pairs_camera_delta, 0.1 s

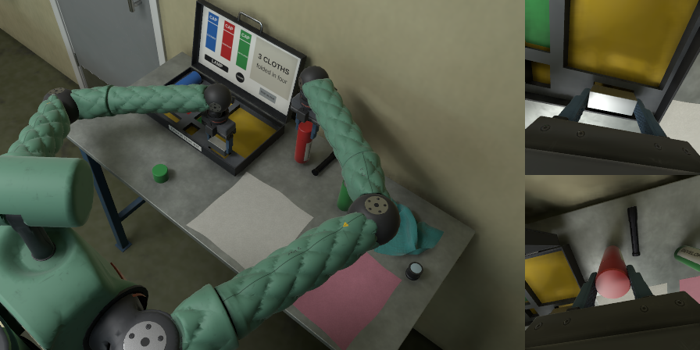R 141 -144 1587, -4 61 79, 76 53 -37, 49. L -145 -108 1664, -4 61 79, 77 52 -37, 76. Base. Camera 1317, 3 -61 -79

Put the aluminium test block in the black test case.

R: position x=+0 y=+0 z=-1 grip=-6 | L: position x=+0 y=+1 z=+1 grip=-6 | base forward=+0 left=+0 turn_left=+0.0
